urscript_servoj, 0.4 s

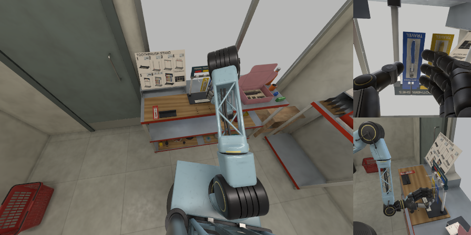R joints -14 59 -25 120 -17 -97 -69, 831 12 157, 94 33 6, -33 95 -1, 32, tips 0 -29 176, 30 26 178, 0 26 178, -30 27 178. Torso joints 543. Base. Camera 12 213 843, 57 8 -82, 14 -99 0
servoj([-0.2378, 1.0271, -0.4384, 2.1003, -0.2888, -1.6869, -1.2051])
rq_move(202)
set_thumb([0.000, -0.029, 0.176])
set_index([0.030, 0.026, 0.178])
set_middle([0.000, 0.026, 0.178])
set_ring([-0.030, 0.027, 0.178])
set_torso([0.543])
set_base([0.000, 0.000, 0.0000])

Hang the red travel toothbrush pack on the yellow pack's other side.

servoj([-0.3364, 0.9061, -0.4636, 2.2725, -0.3231, -1.5302, -1.2113])
rq_move(201)
set_middle([0.000, 0.027, 0.178])
